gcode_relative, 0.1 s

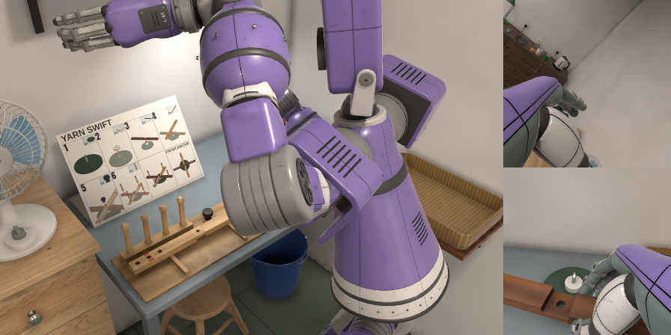R 410 -420 186, 39 -23 -89, -49 -87 1, 28, tips 15 26 124, 24 69 126, 7 69 125, -10 43 55. L 334 359 785, 98 -7 -20, -6 -100 6, 96, tips 15 12 123, 21 -106 124, 4 -106 125, -13 -107 122. Base. Camera -284 824 1014, 47 -67 -57, -82 -58 0

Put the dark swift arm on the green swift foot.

T1 G91 G1 X-3.5 Y-17.9 Z-7.1 A0.3 B-0.1 C-4.1 S13.6
